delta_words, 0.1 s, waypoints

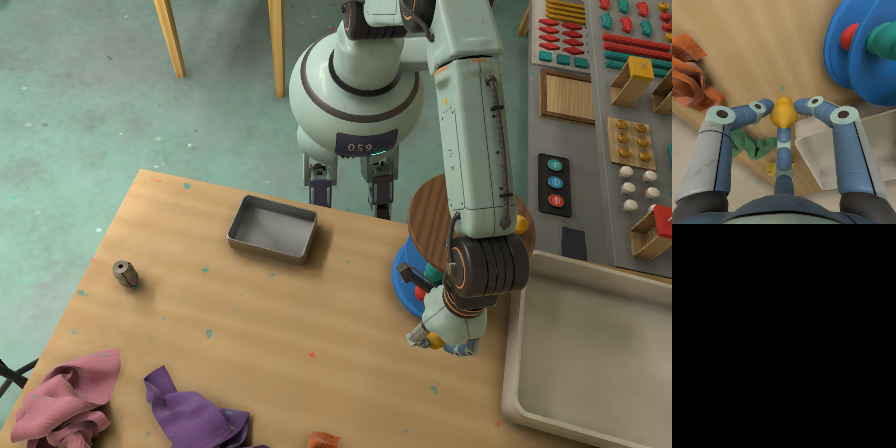R 210 765 263, 0 100 -1, 94 0 35, 27, tips 0 -22 146, 19 11 146, -18 11 146. Base. Camera 962, 5 85 52, 100 -6 0

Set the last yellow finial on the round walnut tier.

R right 12 up 116 away 81 ccw 47 close 15t500507497i492496497m510494496 B499500500
